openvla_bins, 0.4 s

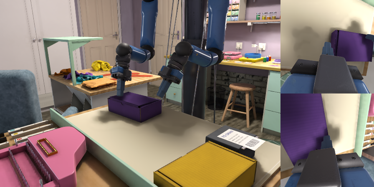R -97 1 1086, -6 98 -20, -64 -20 -75, 0. L 89 3 988, -46 89 -4, -66 -32 68, 0. Base. Camera 423, -3 -96 -29

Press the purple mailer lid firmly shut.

130 140 133 128 128 129 1 128 128 128 128 128 128 0 128 128 128
